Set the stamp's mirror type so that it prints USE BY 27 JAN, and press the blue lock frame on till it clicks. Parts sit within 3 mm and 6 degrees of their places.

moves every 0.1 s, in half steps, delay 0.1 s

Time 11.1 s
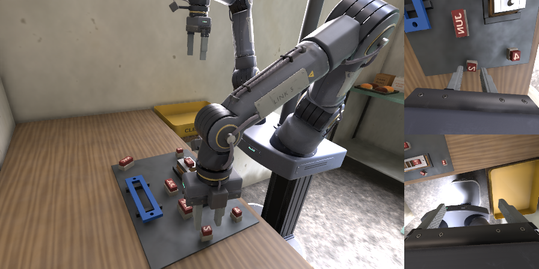C526 R497526466500600500459500591110e541472531 L511598338500600500596500529035e571495362

L502518501
L502508501499500502500
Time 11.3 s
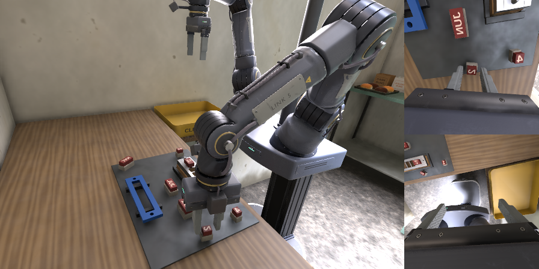C526 R497526466500600500459500591110e541472531 L511602339500600501596499529035e570497361

hold
hold
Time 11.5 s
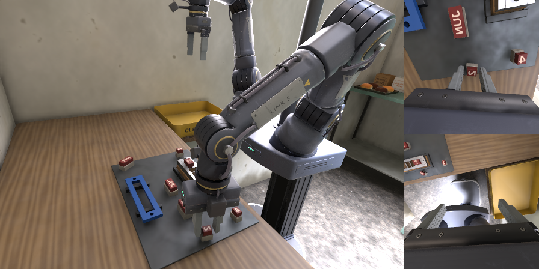C526 R497526466500600500459500591110e541472531 L511603339500600500596500529025e570497361

hold
L500486504
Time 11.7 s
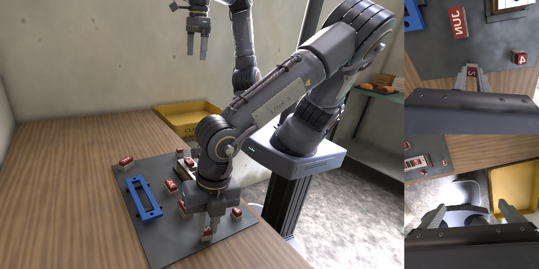C526 R497526466500600500459500591110e541472531 L511603339500600500596500529019e570497361

L500470512500498500500
L497450531500496500500
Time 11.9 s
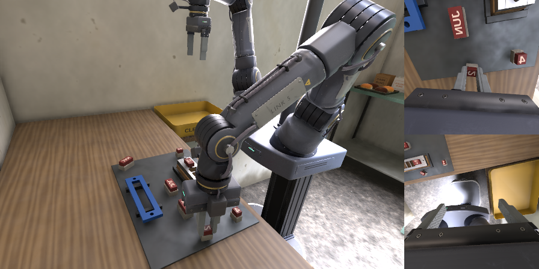C526 R497526466500600500459500591110e541472531 L511602339500600500596500529019e570497361

L492434554500494500500
L487432581500490500500
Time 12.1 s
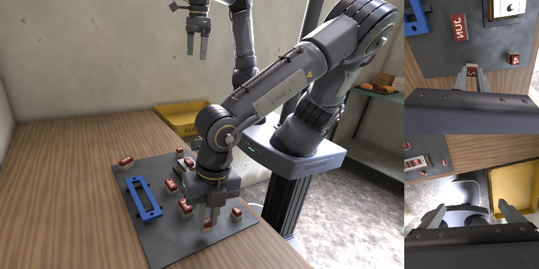C526 R497526466500600500459500591110e541472531 L510597342500600500595500530019e571494364

L484442601501486498500
L481460613501484498500
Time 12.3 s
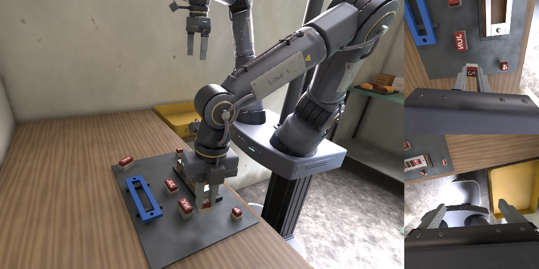C526 R497526466500600500459500591110e541472531 L509589350499600500594501534019e573489368

L482480616500484500500
L484496613500486500500
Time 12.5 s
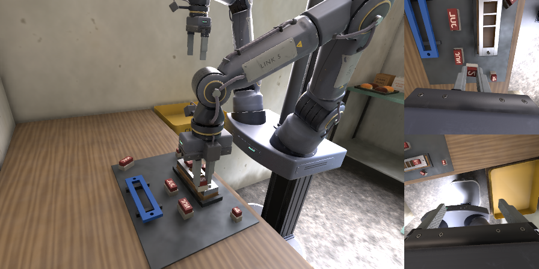C526 R497526466500600500459500591110e541472531 L506585362500600500592500539019e573486373

L485504608500486500500
L486518588502488501500
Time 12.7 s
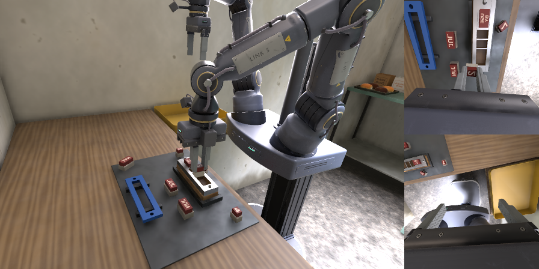C526 R497526466500600500459500591110e540472531 L504584375500600500590500545019e571484377

L490528565502492501500
L495526539
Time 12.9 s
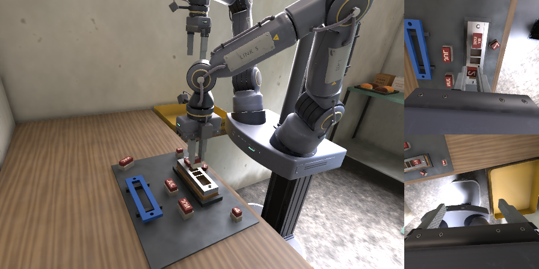C526 R497526466500600500459500591110e540472531 L503586385500600500587500549019e568484380

L499518516500498500500
L501508503
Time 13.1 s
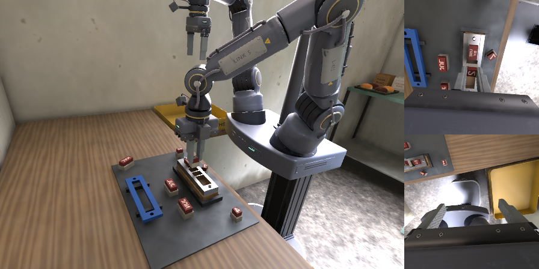C526 R497526466500600500459500591110e540472531 L502589390500600500587500550019e565484381

hold
hold
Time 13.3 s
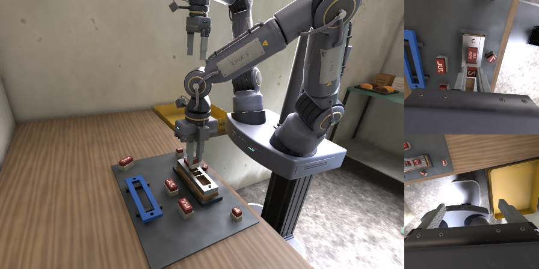C526 R497526466500600500459500591110e541472531 L502590390500600500586500551019e564485381

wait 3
L503500499
hold
hold
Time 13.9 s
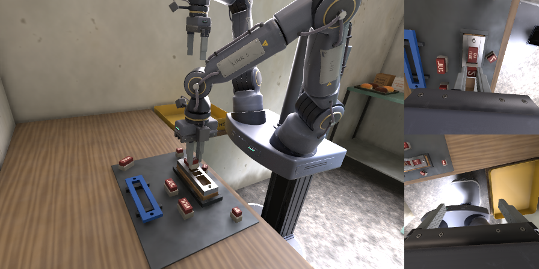C526 R497526466500600500459500591110e541472531 L502591390500600500586500551019e564485381

hold
L502502501
L503506499
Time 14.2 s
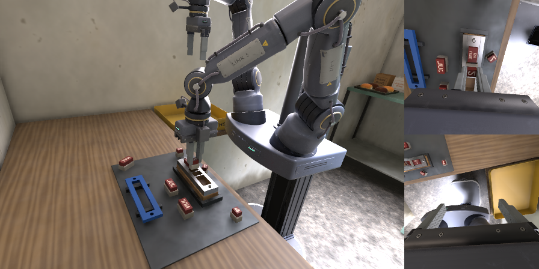C526 R497526466500600500459500591110e541472531 L502591390500600500586500551019e564485381

L503510499
L502512501
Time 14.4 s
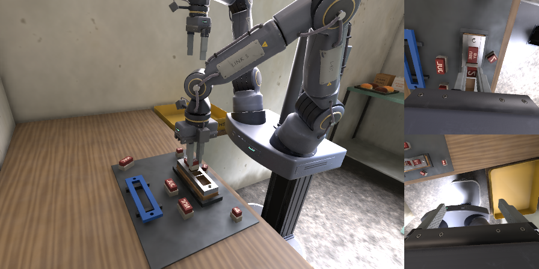C526 R497526466500600500459500591110e541472531 L502592390500600500586500551019e563485380

L502514501
L502516501
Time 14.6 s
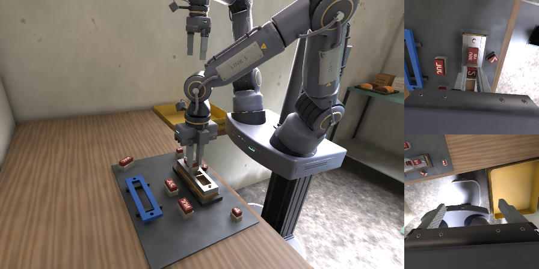C526 R497526466500600500459500591110e541472531 L502593390500600500586500551019e562486380

L502514501
L502510501
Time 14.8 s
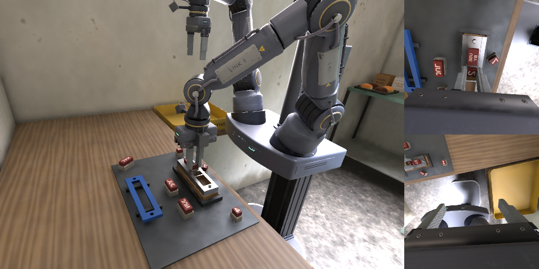C526 R497526466500600500459500591110e541472531 L502595390500600500586500551019e561486380

hold
hold
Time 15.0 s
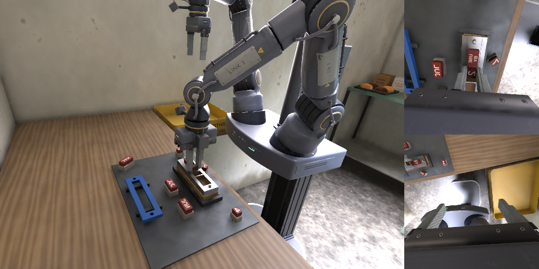C526 R497526466500600500459500591110e541472531 L502596390500600500586500551019e561487380

hold
L502500501500500500516
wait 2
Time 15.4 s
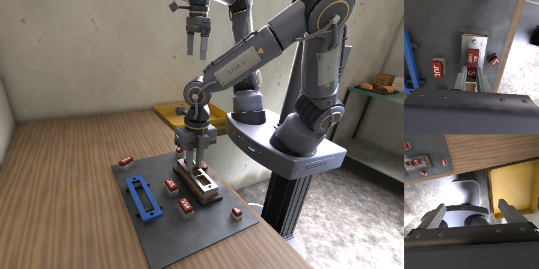C526 R497526466500600500459500591110e541472531 L502596390500600500586500551019e561487380

hold
hold
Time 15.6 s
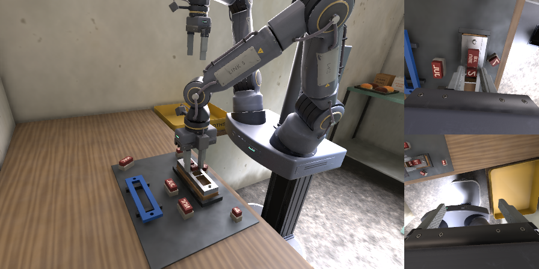C526 R497526466500600500459500591110e541472531 L502597390500600500586500551035e560487380

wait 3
L502488501500500500492
L502478501
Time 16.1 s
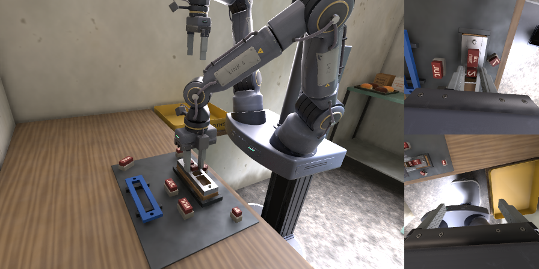C526 R497526466500600500459500591110e541472531 L502597390500600500586500551035e560487380

L503472502500498500500
L506472506500490500500
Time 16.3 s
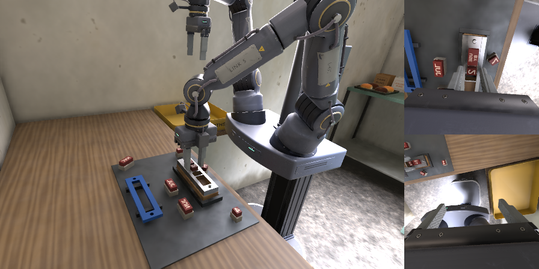C526 R497526466500600500459500591110e541472531 L502594390500600500586500551035e562486380

L514480516500468500500
L526494526500448500500
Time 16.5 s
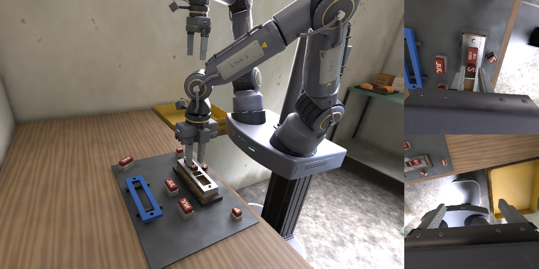C526 R497526466500600500459500591110e541472531 L502591390500600500584500554027e564485381

L534504536500430500500
L537510539500422500500
